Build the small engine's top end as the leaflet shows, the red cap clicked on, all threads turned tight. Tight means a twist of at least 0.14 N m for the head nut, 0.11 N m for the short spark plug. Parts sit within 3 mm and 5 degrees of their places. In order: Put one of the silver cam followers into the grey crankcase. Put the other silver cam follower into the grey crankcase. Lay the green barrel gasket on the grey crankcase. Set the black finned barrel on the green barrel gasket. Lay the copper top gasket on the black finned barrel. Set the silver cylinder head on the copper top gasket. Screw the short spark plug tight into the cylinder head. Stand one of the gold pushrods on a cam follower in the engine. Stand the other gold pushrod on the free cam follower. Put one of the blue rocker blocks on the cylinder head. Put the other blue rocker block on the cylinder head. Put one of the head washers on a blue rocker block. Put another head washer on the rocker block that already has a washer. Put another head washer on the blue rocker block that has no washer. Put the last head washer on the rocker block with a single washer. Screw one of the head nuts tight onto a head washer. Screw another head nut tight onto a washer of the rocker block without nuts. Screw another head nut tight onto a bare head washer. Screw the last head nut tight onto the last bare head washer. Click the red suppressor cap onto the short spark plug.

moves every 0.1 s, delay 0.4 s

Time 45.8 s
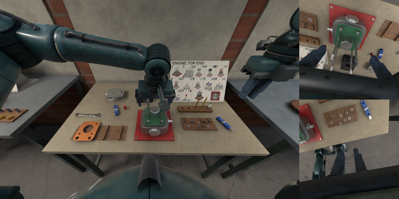C541 R583556315500600500600500500023e629521259 L503567326500596528400500500110e429510303 E500541

L449483494494500500500
L447490493494500501500
L446495493494500501500e459509476
L446498493494500500500e460511473
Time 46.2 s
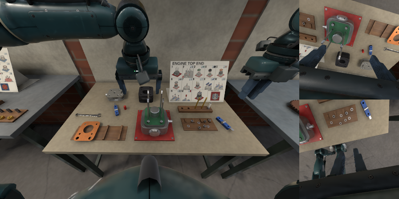C541 R583557315500600500600500500023e629521259 L487555324501598522400501500110e413506297 E500541

L446499493495500500500e462513472
L445500493495500501500
L446500492494499501500
L446500493494499500500
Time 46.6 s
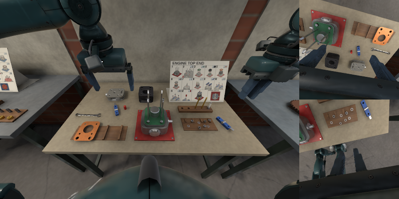C541 R583557315500600500600500500023e629521259 L465551321501599513400501500110e395510286 E500541

L445501493495500500500
L446504493495500501500
L449506494496500501500
L461509496
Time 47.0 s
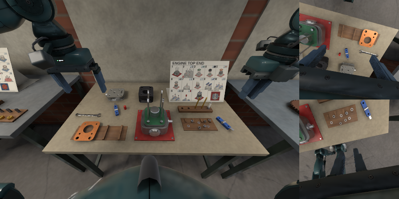C541 R583557315500600500600500500023e629521259 L441551318501600505400501500110e381518274 E500541

L475511497
L489508499
L497503500
hold
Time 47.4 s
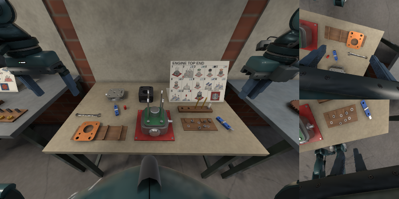C541 R583557315500600500600500500023e629521259 L421553315501600500400501500110e373525263 E500541

hold
B503499500
B513496500
B527491500
B541487500
